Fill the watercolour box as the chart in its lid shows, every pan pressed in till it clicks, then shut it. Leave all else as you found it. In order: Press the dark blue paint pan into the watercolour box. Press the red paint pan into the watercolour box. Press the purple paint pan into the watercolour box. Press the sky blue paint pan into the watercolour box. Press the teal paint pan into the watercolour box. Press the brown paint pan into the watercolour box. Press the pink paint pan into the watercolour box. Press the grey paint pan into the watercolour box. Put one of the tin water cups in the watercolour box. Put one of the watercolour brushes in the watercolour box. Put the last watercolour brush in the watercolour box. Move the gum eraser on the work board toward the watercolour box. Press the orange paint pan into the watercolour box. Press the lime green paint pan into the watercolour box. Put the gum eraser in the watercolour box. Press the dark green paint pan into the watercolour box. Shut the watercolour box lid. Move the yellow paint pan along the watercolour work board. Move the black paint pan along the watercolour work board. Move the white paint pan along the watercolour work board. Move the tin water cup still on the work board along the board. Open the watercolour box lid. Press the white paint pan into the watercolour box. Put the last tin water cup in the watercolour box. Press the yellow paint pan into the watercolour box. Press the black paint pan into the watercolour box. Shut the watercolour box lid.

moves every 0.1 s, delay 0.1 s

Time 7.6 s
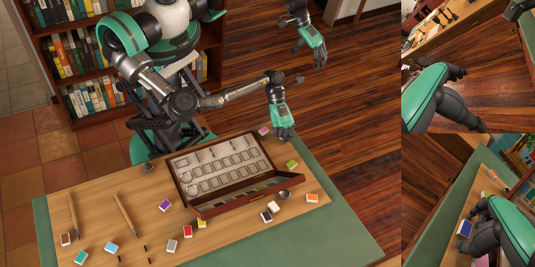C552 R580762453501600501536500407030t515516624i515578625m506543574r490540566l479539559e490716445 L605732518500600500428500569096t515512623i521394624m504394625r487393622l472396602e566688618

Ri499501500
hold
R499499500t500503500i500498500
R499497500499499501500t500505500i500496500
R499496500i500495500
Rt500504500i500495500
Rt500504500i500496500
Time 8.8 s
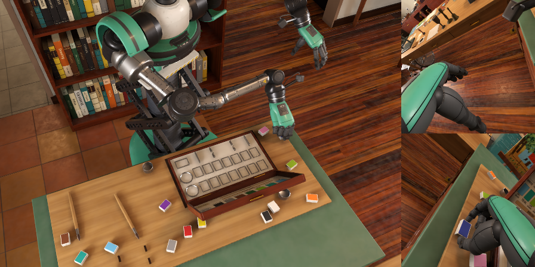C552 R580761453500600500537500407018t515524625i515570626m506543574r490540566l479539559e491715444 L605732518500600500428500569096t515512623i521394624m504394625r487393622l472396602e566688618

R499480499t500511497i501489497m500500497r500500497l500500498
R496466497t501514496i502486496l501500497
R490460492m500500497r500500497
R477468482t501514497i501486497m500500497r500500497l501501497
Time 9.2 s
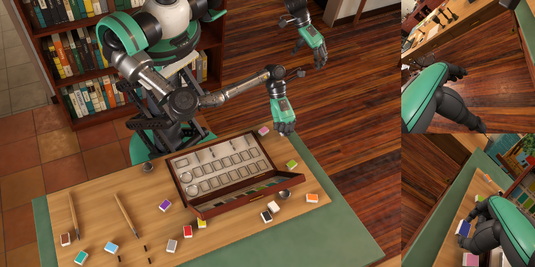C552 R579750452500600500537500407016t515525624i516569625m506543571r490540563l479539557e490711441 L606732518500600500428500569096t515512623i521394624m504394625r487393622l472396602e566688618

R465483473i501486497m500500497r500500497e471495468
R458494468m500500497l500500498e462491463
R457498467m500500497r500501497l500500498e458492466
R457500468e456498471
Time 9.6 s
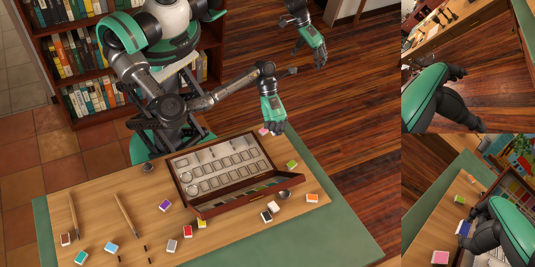C552 R564744441500600499537499407016t515525624i515569625m506543567r490540560l479540554e475709428 L605731518500600500428500569096t515512623i521394624m504394625r487393622l472396602e565688618

R457501468m500500497r500501497l500501498e454501476
R457501468e453501479
R457499467e452498483
R457501467500499501500m500501498r500501499l500501499e450497486
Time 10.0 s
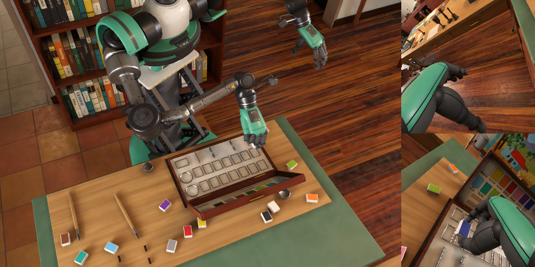C552 R547744427500600499537499407016t515525624i515569625m506543564r490541557l479540552e455709418 L606732518500600500428500569096t515512623i521394624m504394625r487393622l472396602e566688618

R457500468e450495490
R457500468e449494493
R458499468m500501500r499501499l500501499e449490496
R458500468e450493501
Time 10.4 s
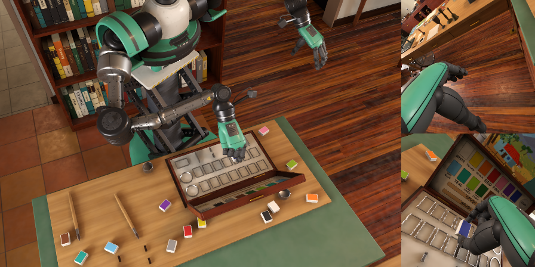C552 R529744414500600499538499408016t515525624i515569625m506544563r490541557l478541552e434706415 L605732518500600500428500569096t515512623i521394624m504394625r487393622l472396602e565688618

R458502468
R460511471
R466518475
R479522484
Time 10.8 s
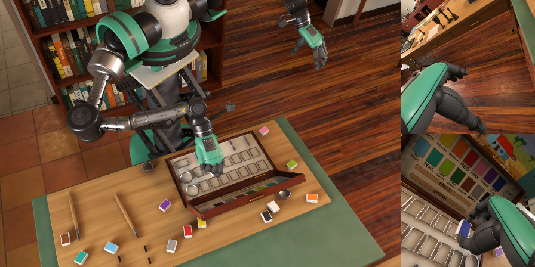C552 R512747401500600499538499408017t515525624i515569625m506545563r490542556l478542551e415703418 L605731518500600500428500569096t515512623i521394624m504394625r487393622l472396602e565688618

R491520493
R498512499
R500503500
hold
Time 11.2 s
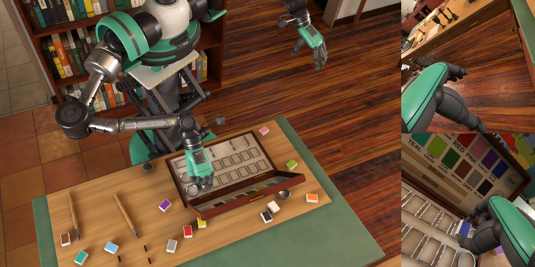C552 R508753398500600499538500408017t515525624i515569625m506545563r490542556l478542551e412704419 L606732518500600500428500569096t515512623i521394624m504394625r487393622l472396602e566688618

hold
R501505499501498500500
R502509499
R501509499
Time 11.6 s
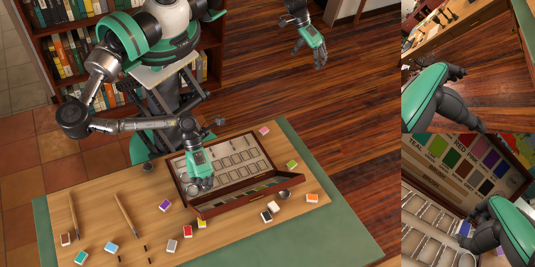C552 R508755398500600500540500408017t515525624i515569625m506545563r490542556l478542551e412704419 L605732518500600500428500569096t515512623i521394624m504394625r487393622l472396602e566688618

R500506500500499499500
R500504500
R499503500
R500502500
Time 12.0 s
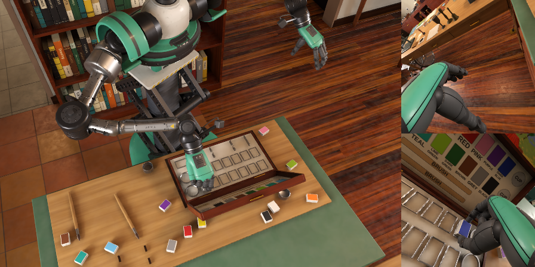C552 R508757398501600500541500409017t515525624i515569625m506545563r490542556l478542551e412705419 L605731518500600500428500569096t515512623i521394624m504394625r487393622l472396602e566688618

R500501500
hold
hold
Rt502517496i503484496r500501500
R500501500t502521494i503480494
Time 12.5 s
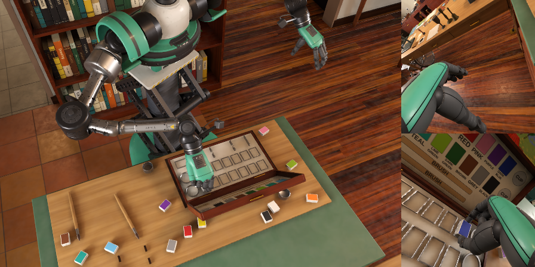C552 R508758398501600500540500409017t515525624i515569625m506545563r490542556l478542551e412705419 L605732518500600500428500569096t515512623i521394624m504394625r487393622l472396602e566688618

R500502500
R500504500t502522494i503479494
R500506500
R500508500
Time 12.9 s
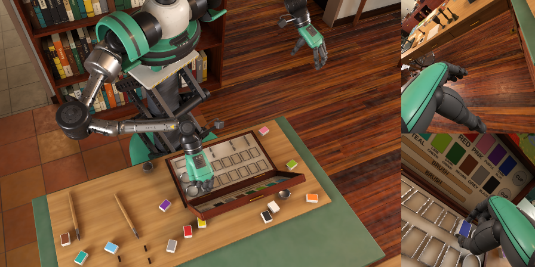C552 R509758398501600500540500409016t515525624i515568625m506545563r490543556l478542551e412705419 L605731518500600500428500569096t515512623i521394624m504394625r487393622l472396602e565688618

R500510500
R500512500
R500514500
R500516500
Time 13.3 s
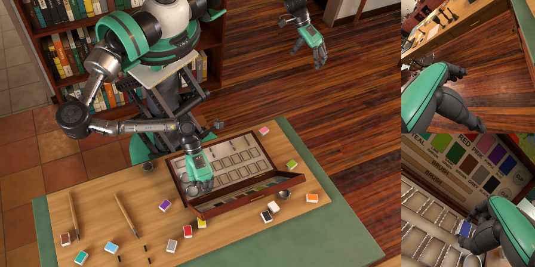C552 R509759398501600499540499409016t514525624i515568625m506545563r490543556l478542551e412705419 L605731518500600500428500569096t515512623i521394624m504394625r487393622l472396602e566688618

R500501499
R500500499501500501500
hold
hold
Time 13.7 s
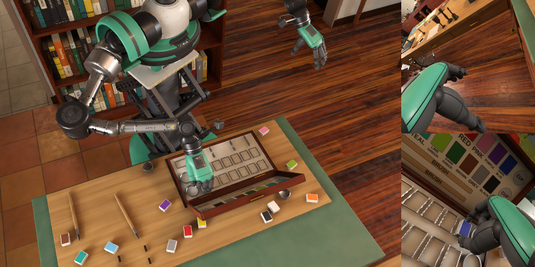C552 R509758397501600500540500409017t515524625i515567625m506545563r490543556l478542551e412705419 L605732518500600500428500569096t515512623i521394624m504394625r487393622l472396602e566688618

hold
hold
R500500501t501513497i501489497
R500499501t500501500i500499500
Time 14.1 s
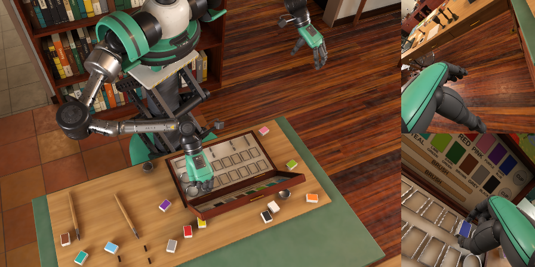C552 R509758397501600500540500408017t515525625i515568625m506545563r490543556l478542551e412705419 L605731518500600500428500569096t515512623i521394624m504394625r487393622l472396602e566688618

Rt500499500i500501500
R500497500t500498500i500501500
R500490500t500498500i500501500
R499481500t500497500i500502500
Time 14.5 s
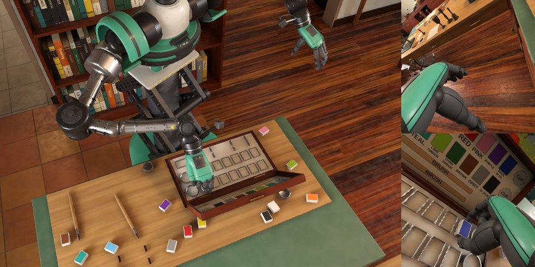C552 R508758398501600500540500409020t514523625i515570626m506545563r490543556l478542551e412705419 L605731518500600500428500569096t515512623i521394624m504394625r487393622l472396602e566688618

R491473498501501498500t500493500i500507500m500499504r500498502l500499501
R480471495502503495500t500490500i500511500m500498507r500498506l501498505
R467479491503506491500m500498508r500500505l500498503
R457490488505508488500m500500506r500499503l501498505
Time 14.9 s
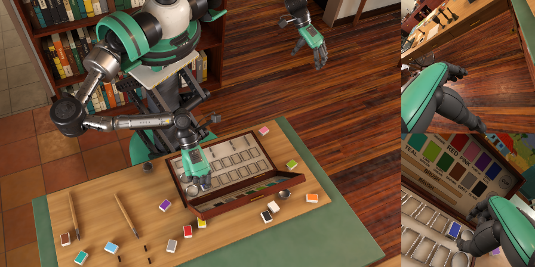C552 R503747396506600502538499407031t514515625i515578626m506543568r490541559l478541554e402698422 L606732518500600500428500569096t515512623i521394624m504394625r487393622l472396602e566688618

R456497482505508486500m500500504r500500502l500500503
R462499474505508486500t501499500m500501503r500500502
R477501464504508487500m500500502r500500502l500500502
R492501455504508487500r500500502
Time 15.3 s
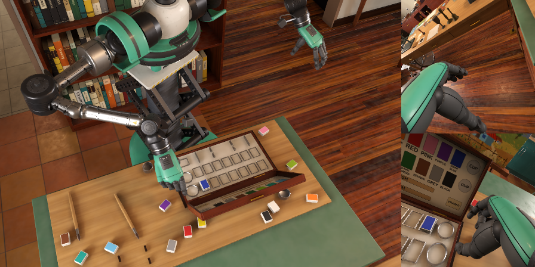C552 R487746387525597507526500403036t515512625i515581626m506544573r490541563l478540557e387686432 L605731518500600500428500569096t515512623i521394624m504394625r487393622l472396602e565688618

R506502451503507489500r500500502
R514503451502506490500r500500502l501500501
R517510456501506491500l501500501
R516516462501505492500
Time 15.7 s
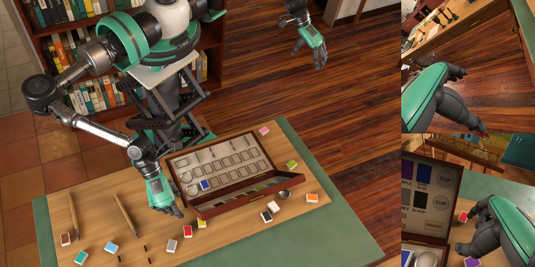C552 R491747367541591508517501401036t515511625i515581626m506543574r490541565l478539559e393692428 L605732518500600500428500569096t515512623i521394624m504394625r487393622l472396602e566688618

R510520476500504495500r500499501
R505519489
R502513498
R501505500
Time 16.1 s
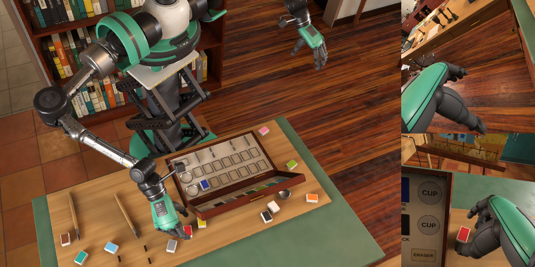C552 R495754358547588507513501401036t515511625i515581626m506543574r490540566l479539559e398697425 L605732518500600500428500569096t515512623i521394624m504394625r487393622l472396602e565688618

hold
R500500500500500500500
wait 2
R499504501t500502500i500497500
R499509501500500499500t500504500i500495500
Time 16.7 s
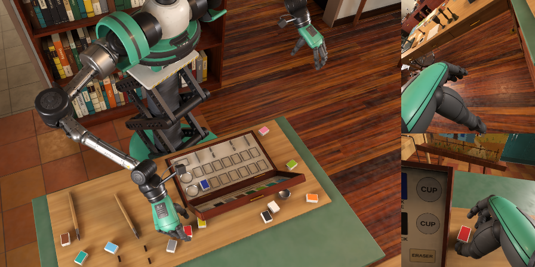C552 R495755358547588506512500401036t515511625i515581626m506543574r490540566l479539559e398697425 L605732518500600500428500569096t515512623i521394624m504394625r487393622l472396602e565688618

R499512501
R500513500t500504500i500495500
R500510500t500504500i500495500 L500500500
R500506500t500504500i500494500
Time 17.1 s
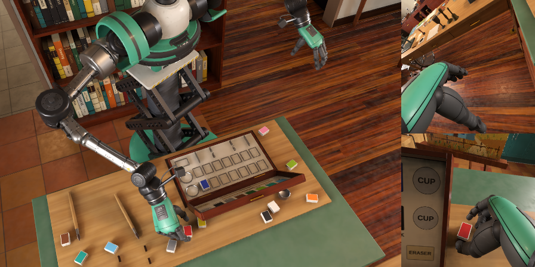C552 R495760359548588506512501401029t515516625i515576626m506543574r490540566l479539559e398698425 L605732518500600500428500569096t515512623i521394624m504394625r487393622l472396602e566688618

R500503500t500504500i500495500
Rt500505500i500494500
Rt500505500i500494500
R500498501t500505500i500494500
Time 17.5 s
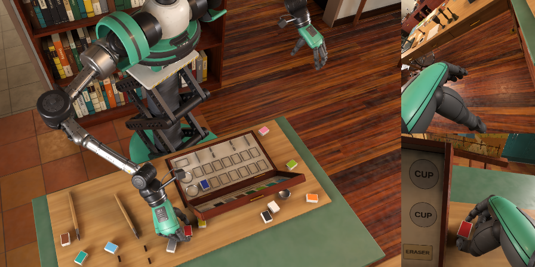C552 R495761359548588506512500401021t516521625i515569626m506543574r490540566l479539559e398699425 L605732518500600500428500569096t515512623i521394624m504394625r487393622l472396602e566688618

R500490501t500501500i500498500
R500480501499499500500t500506498i501494498r500500499
R498468505t500512497i501488496m500500497r500500497l500500498
R494462513500499500500t501516496i502485495
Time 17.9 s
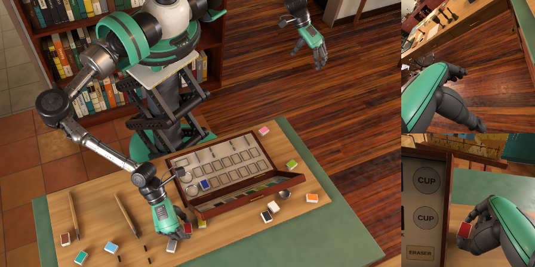C552 R495756359548588506513500401018t515522625i515567626m506543574r490540566l479539559e396696426 L605732518500600500428500569096t515512623i521394624m504394625r487393622l472396602e566688618

R488469527i502486496m500500497r500500497l501500497
R483484541m500500497r500500497
R483494549m500500497l501501498
R489498551m500500497r500500497l500500498e478480521
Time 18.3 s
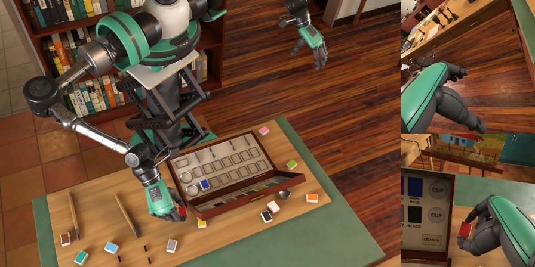C552 R489745372548588506514499401017t515523624i516566625m506544570r490540562l479539556e387685433 L605732518500600500428500569096t515512623i521394624m504394625r487393622l472396602e566688618

R504501549501497500500
R521501545501495500500m500500497r500501497l500500498
R534502537501493500500
R543500529501492500500m500500497r500501498l500501498
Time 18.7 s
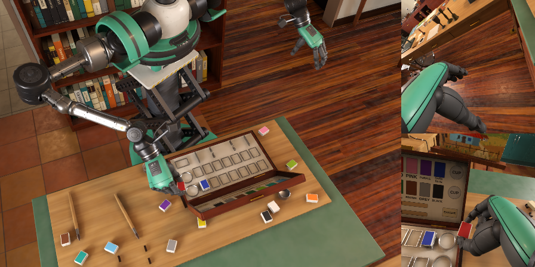C552 R493745392547588508518500402017t515523624i516566625m506544567r490540559l479540554e386685434 L605732518500600500428500569096t515512623i521394624m504394625r487393622l472396602e566688618

R548500523501491500500
R551500519500492500500m500501498r500501498l500501498
R551501517500492499500
R550502516500492499500
